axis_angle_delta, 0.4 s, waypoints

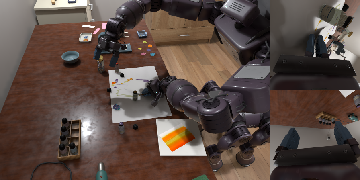R 896 -38 203, 40 43 -81, -71 70 2, 94. L 691 34 25, 64 -44 -63, 52 -37 77, 9. Camera 896 817 803, -13 -71 -69, -99 16 2

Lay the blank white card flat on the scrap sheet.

right position: 0.0 0.0 -0.1
left position: 0.3 -0.1 0.3; rotation: 0.38 0.81 0.44 0.1; gripper: 2.2
